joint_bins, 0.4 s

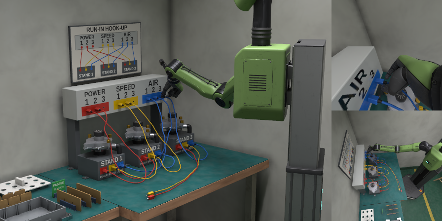R joints 38 44 71 -85 110, 587 -623 265, 62 -17 -77, -42 -90 -14, 8, tips 15 30 124, 15 63 125, 6 44 73, -10 40 65. Torso joints 714. Base. Camera -189 1758 733, 30 -93 -21, -95 -31 -1

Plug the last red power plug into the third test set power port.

125 130 136 121 129 21 128 129 128 128 127 128 128 128 129 128 128 129 128 128 128 128
